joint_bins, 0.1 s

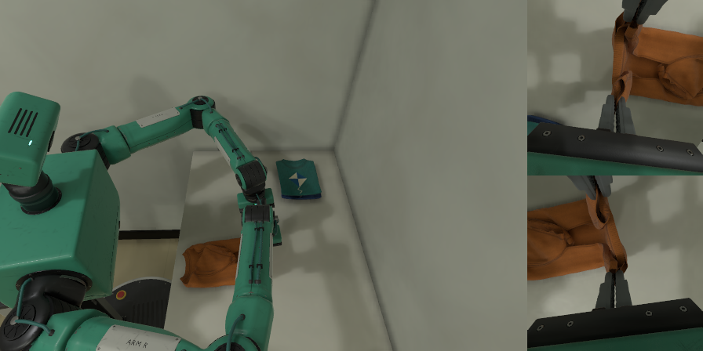R joints 106 29 -109 107 95 -69 -9, 560 -66 168, 12 8 -99, 99 -9 11, 4. L joints 89 29 -87 104 84 -85 -19, 573 52 168, 12 -9 -99, -99 8 -13, 4. Torso joints 608. Base. Camera 428 -515 1018, 18 66 -73, 97 -22 4

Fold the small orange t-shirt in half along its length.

128 129 128 128 128 128 127 0 128 126 128 127 127 128 127 0 128 127 128 129
